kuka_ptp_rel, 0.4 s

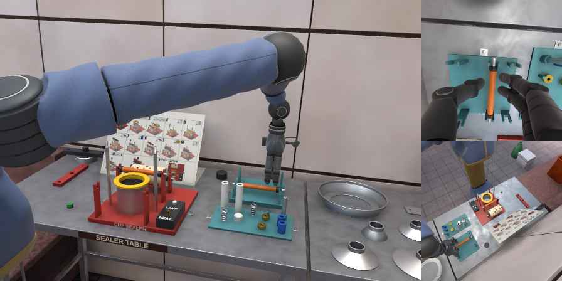R joints 110 52 -132 69 -70 20 -74, 842 -666 93, 0 0 -100, -100 -1 0, 26, tips 0 -25 176, 15 23 178, -15 24 178. Torso joints 612. Base. Camera -452 -701 659, 93 20 -32, 22 -97 4

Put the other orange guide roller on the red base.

PTP_REL {A1 -3.73, A2 0.98, A3 3.70, A4 -0.06, A5 0.16, A6 -3.16, A7 0.26}
GRIP(26.3)
SET_torso({t1 -0.8})
